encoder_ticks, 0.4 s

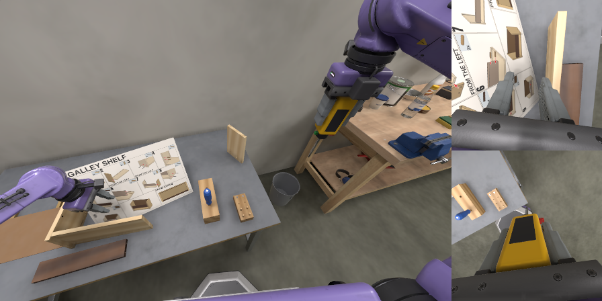R joints 149 56 62 99 -4 -138 -80, 433 -291 520, 1 0 -100, -12 -99 0, 46. L joints 80 95 87 114 -62 -81 126, 417 417 185, 12 -20 -97, -99 4 -13, 39. Torso joints 826. Base. Camera 130 -6 760, 67 -5 -74, -8 -100 0
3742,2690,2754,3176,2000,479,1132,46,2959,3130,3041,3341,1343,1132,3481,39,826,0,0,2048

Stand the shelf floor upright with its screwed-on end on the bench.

3744,2691,2752,3178,1998,483,1130,36,2888,3226,3077,3331,1297,1045,3546,39,828,0,0,2048
